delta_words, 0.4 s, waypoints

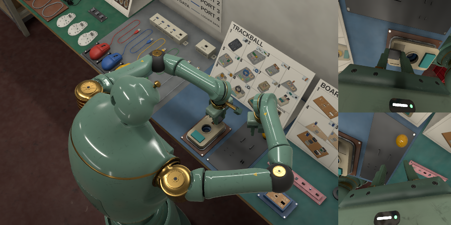R 226 1435 785, 1 100 0, 99 -1 -11, 48. L 72 1478 885, 0 100 0, -74 0 -67, 31. Base. Camera 1551, -8 84 53, 100 9 0

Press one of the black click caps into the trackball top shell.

R right 0 L right 1 down 5 near 15 ccw 1 close 31
